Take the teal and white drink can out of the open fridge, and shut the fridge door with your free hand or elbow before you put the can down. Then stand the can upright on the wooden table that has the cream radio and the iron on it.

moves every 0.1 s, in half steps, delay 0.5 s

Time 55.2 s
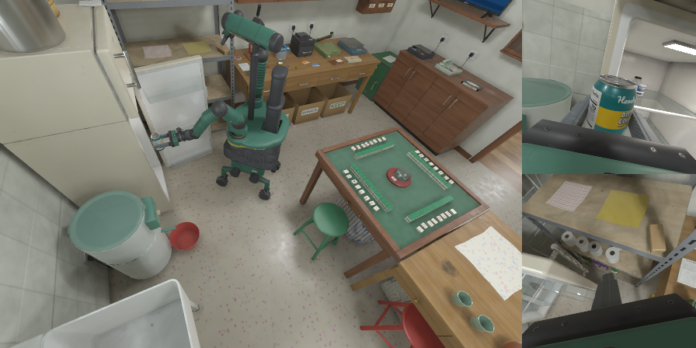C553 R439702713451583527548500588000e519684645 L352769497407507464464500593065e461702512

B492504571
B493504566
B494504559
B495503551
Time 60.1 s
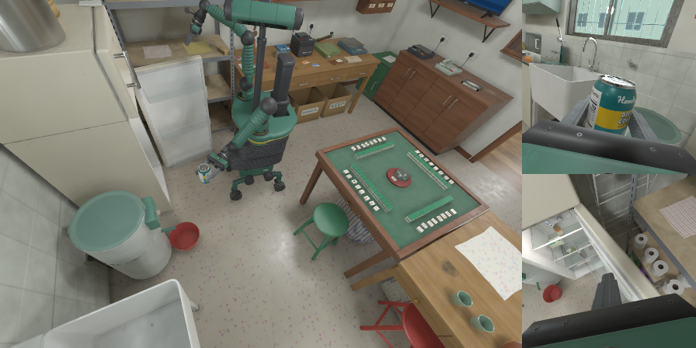C553 R386684656446583488479501598000e493658642 L442743419442507419419500558065e526676492

R443568544500482504500
R464584530498488502500
R485592515
R500592502
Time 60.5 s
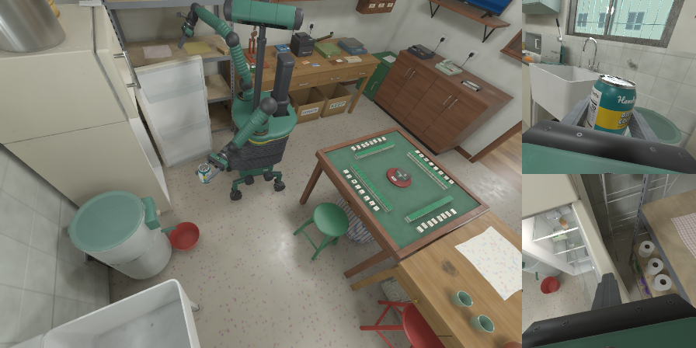C553 R369696668448583478461501592000e469662640 L442743419442507419419500558065e526676492

R517572479500500502500
R533542458
R542518443
R550506431
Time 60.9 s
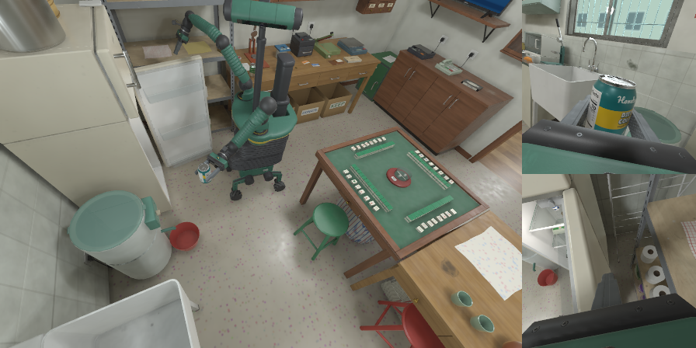C553 R358713676451582471450501587000e452670647 L442743420442507419419500558065e526676492

R547496429
R547496425
R547494419
R546494411
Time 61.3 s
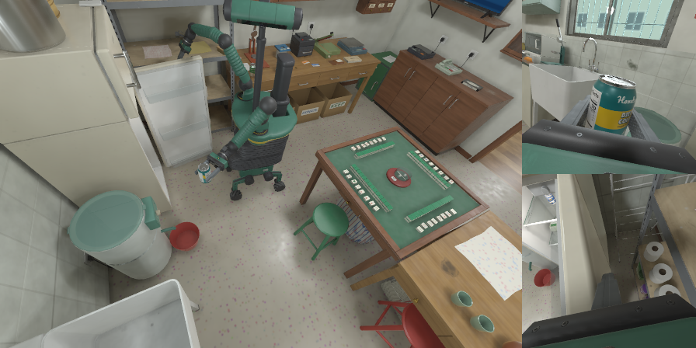C553 R362726670450582471450500587000e457667644 L442743420442507419419500558065e526676492

R544494403498500502500
R537494397496498504500
R531494394494498506500
R525494394493498509500
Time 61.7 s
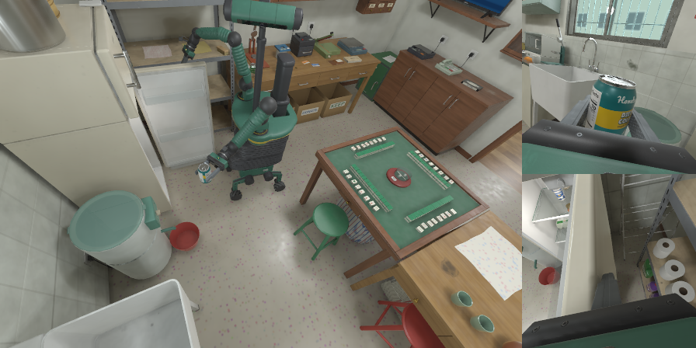C553 R371727654450582472451500587000e472660639 L442743420442507419419500558065e526676492

R517494393491498511500
R509494391489498513500
R501496390489498513500
R495496390489498513500
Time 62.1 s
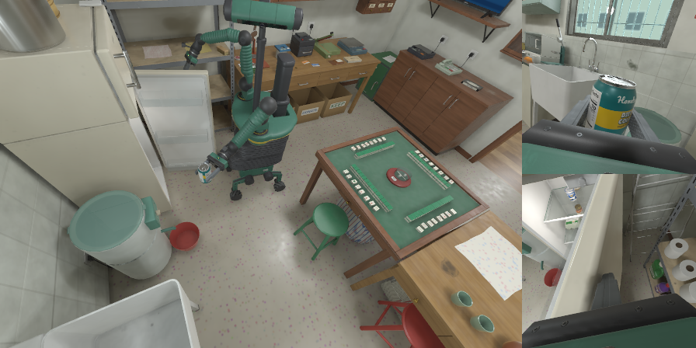C553 R378727633447580472451499587000e489658640 L442743420442507419419500558065e526676492

R487496393489498515500
R479496393489498515500
R471496396491498515500
R463496398491498515500
